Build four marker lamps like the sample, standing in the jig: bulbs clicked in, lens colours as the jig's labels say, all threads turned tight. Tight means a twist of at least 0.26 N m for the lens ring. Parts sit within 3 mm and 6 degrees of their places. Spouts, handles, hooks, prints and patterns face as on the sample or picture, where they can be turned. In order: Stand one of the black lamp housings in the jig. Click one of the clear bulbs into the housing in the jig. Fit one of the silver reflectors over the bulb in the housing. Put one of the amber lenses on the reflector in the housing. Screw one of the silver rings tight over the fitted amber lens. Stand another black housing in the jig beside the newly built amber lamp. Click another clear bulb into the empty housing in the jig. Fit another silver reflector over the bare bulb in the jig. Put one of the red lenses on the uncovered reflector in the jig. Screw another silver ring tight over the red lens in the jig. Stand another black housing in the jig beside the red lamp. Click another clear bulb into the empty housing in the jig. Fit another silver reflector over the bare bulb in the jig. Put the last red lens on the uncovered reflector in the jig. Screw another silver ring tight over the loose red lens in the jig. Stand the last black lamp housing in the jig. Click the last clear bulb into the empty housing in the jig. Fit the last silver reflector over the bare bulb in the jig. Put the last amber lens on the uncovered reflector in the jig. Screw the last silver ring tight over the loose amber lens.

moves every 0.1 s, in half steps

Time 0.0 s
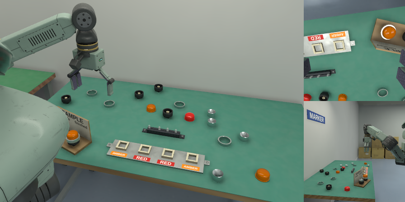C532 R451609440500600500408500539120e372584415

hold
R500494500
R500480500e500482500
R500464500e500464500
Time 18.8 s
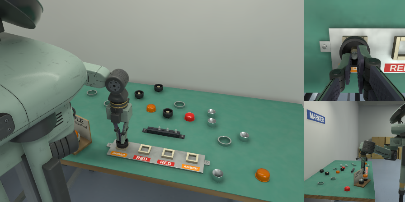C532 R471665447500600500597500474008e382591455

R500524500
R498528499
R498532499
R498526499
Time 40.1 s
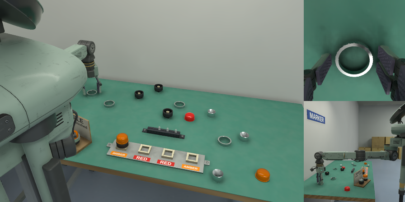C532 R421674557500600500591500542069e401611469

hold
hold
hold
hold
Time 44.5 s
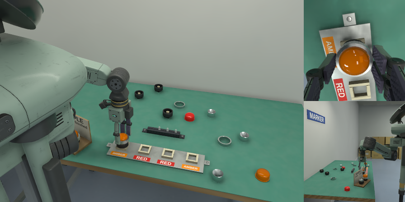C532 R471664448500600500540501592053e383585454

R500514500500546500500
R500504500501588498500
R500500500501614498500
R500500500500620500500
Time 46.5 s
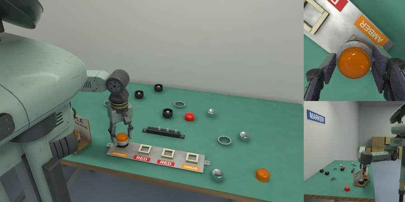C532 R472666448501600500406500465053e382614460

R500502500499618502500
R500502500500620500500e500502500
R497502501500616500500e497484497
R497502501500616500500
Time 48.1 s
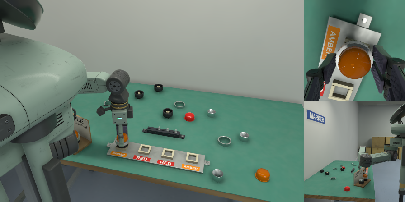C532 R471666448500600499496501600053e383620461

R500498500502492501509
R500498500500454500500
R500500500500412500500
R500500500500388500500
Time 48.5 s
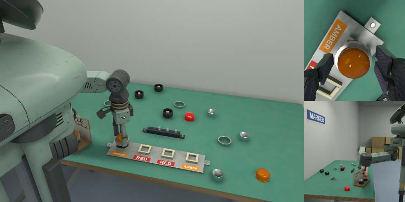C532 R471666448500600500457500590063e383618461

R501500498500382500500
R500500500500380500500
R500500500500382500500
R500500500500384500500e499482497
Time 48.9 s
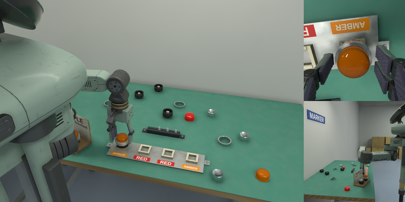C532 R471666448500600500404500528063e382612460

R500500500500384500500
R500500500500382500500
R500500500500382500500
R500500500500382500500
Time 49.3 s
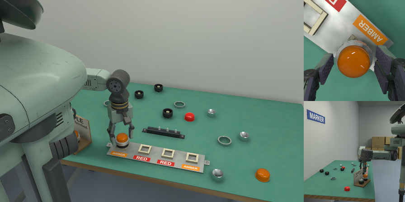C532 R471666448500600500415500448063e382608460

R500500500500380500500
R500500500500382500500
R500500500500384500500e500478496
R500500500500382500500
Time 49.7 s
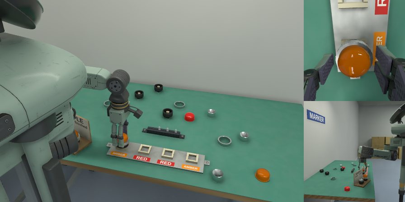C532 R471666448500600500481499402063e382602458

R500500500500382500500
R500500500500382500500
R500500500502382501500
R500500500502384501500
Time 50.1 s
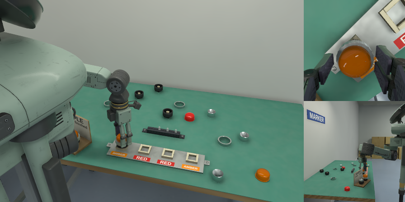C532 R472666448500600500560500420063e382595457

R500498500500382500500
R500498500500382500500
R500500500500382500500e502470490
R500500500500384500500e498504499
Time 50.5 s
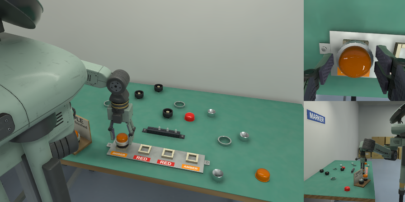C532 R471666448500600500599500489063e383588455

R500500500500382500500e497512503
R500500500500380500500
R500500500500382500500e500498500
R500500500500384500500e502504501
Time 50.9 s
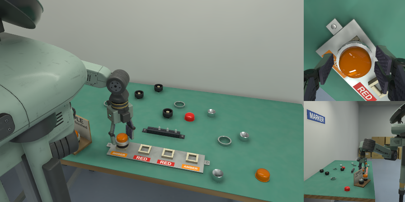C532 R472666448500600500574500567063e383588455

R502500501500390500500
R500500500500428500500
hold
R498500499500494500500
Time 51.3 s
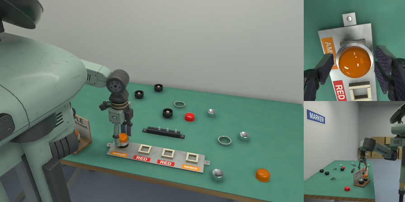C532 R471666448500600500540500592063e383586454

hold
hold
R500502500500502500481
R500502500500508500500
R500502500500546500500
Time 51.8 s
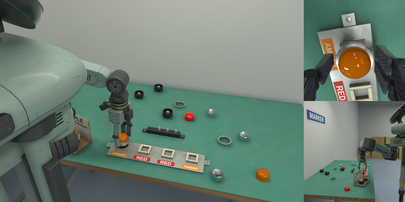C532 R471666448500600500544500590063e383586454

R500500500500588500500e495534511
R500500500500614500500
R502502501500618500500
R500502500500620500500
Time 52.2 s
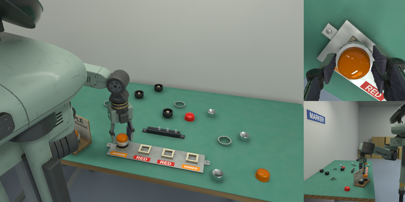C532 R472666448500600500595500532053e382593456

R500502500500616500500
R498500499500618500500e499538508
R498502499500618500500
R498502499500618500500
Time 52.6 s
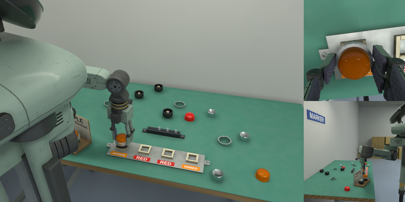C532 R472666448500600500588500453053e382600458

R498502499500618500500
R498502499499618502500
R498502499499618502500
R497502501499618502500e500532506
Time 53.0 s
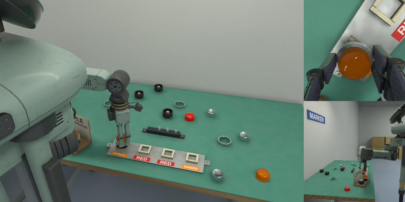C532 R472666448500600500524500403053e382606459

R497502501500618500500
R497502501500620500500
R497502501502618501500
R497502501501620503500
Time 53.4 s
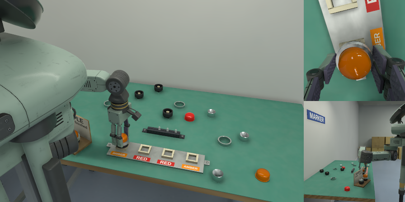C532 R472666448501600500445500417053e382612460

R499502502501618503500
R499502502501620503500e504524506
R497502501500618500500
R498502504500618500500
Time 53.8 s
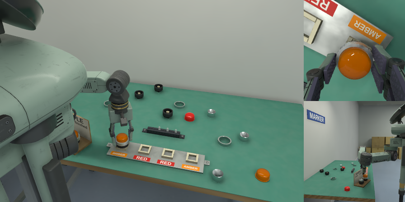C532 R472666448500600500401500485053e383616461

R499502502500620500500
R499502502502618501500e498482499
R499502502502618501500
R499502502500618500500
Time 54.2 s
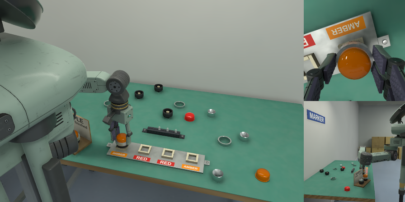C532 R471666448500600500423500563053e383616460

R501502503500618500500
R501502503500620500500
R499502502502610501500
R500502500500572500500
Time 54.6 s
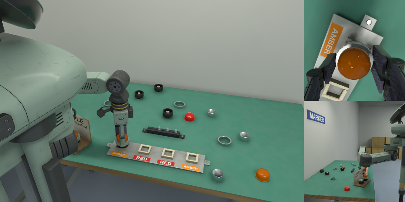C532 R471666448500600500490500600053e383619461

R500500500500530500500
hold
hold
R501500503500498500510
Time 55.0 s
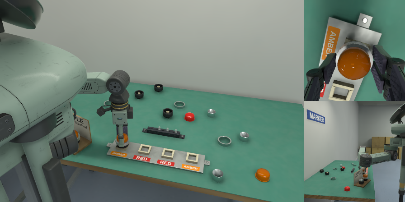C532 R471666448500600500496500600053e383620461

R501498503500492500500
R500498500500456500500
R500500500500416500500
R500500500500392500500
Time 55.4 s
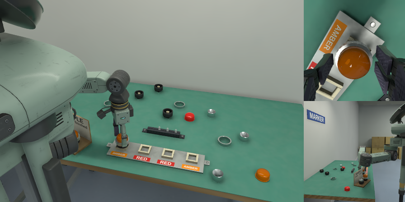C532 R472666448500600500459500591063e383618461

R500500500500386500500
R500500500500386500500
R501500498500386500500
R500500500500388500500
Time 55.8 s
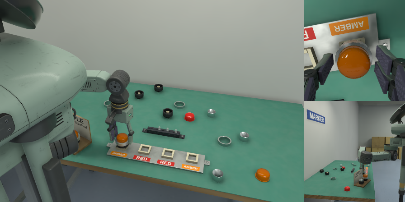C532 R472666448500600500406500534063e382613460

R500500500500386500500
R500500500500388500500e499484497
R500500500500388500500
R500500500500388500500
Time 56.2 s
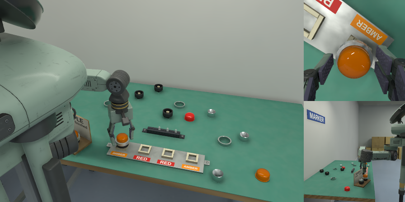C532 R472666448500600500410500457063e382609460

R500500500500386500500
R500500500500386500500
R500500500500386500500
R500500500500388500500
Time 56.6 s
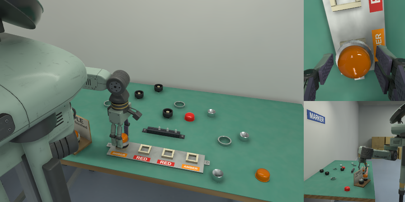C532 R472666448500600500468500405063e382603459

R500500500500394500500
R500500500500432500500
R500500500500472500500
R500500500
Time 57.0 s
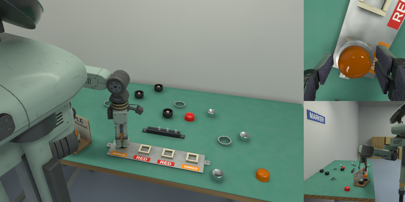C532 R472666448500600500508500400063e382599458

hold
R500500500500500500480
hold
R500502500500508500500
R500502500500542500500
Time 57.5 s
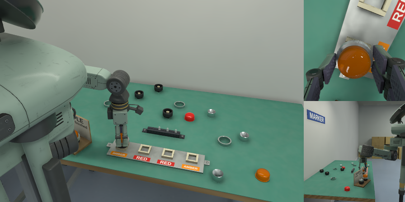C532 R472666448500600500506500400054e382599458

R500502500500580500500e500528506
R500502500500600500500
R500502500500606500500
R499502502500604500500
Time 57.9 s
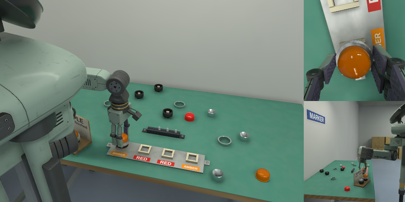C532 R472666448500600500447500415053e382605459

R499502502500602500500
R499502502500578500500
R500502500500554500500
R500502500502540501500
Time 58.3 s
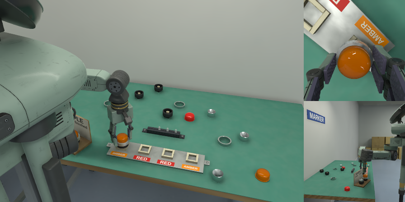C532 R472666448501600500410500456053e382608459

R500500500500496500500
hold
hold
hold
hold
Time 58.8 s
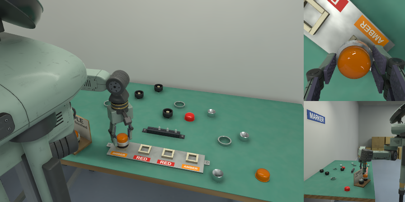C532 R472666448501600500410500455053e382608459

R500500500500528500500
R500500500500560500500
R500500500500574500500
R500500500500568500500
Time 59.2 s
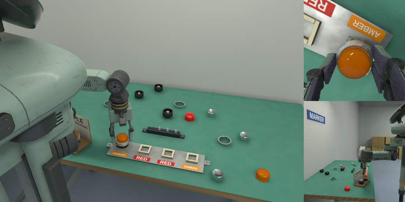C532 R472666448501600500401500485053e382610460

R500500500500546500500
hold
hold
hold
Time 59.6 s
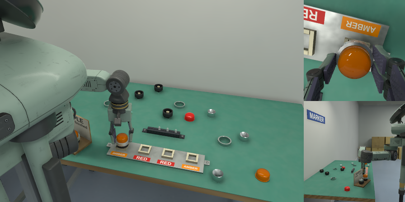C532 R472666448501600499400501503053e382611460

R500500500500504500514
hold
hold
hold
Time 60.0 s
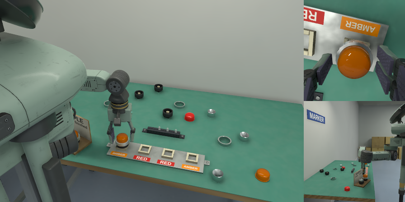C532 R472666448501600499400501505067e382611460

hold
hold
R500498500
R500494500
R500474500
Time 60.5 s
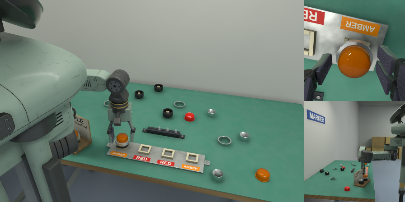C532 R472665448501600499400501505067e382611460

R500444500
R501434518500498500500
R505452550500494500500
R511478583500492500500
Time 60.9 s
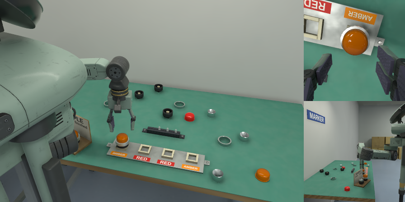C532 R472654454501600499400501503067e382606459

R513496599500490500500
R514504606500490500500
R513508609502488501500
R514510610502488501500
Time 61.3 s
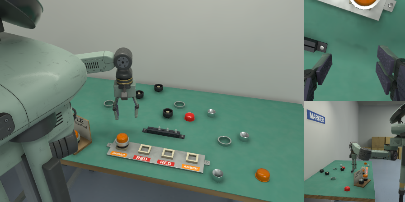C532 R475655476500600499400500495067e386606462

R513508608502488501500
R513508608502490501500
R513508608502490501500
R514510610503488499500
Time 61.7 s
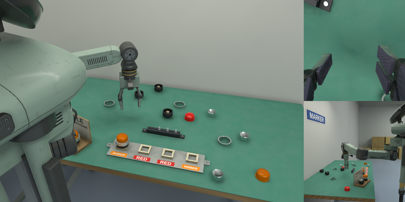C532 R478657498500600498401500488067e393607466

R513508608503488499500
R513508608502490501500
R513508608504490502500
R513510608504488502500
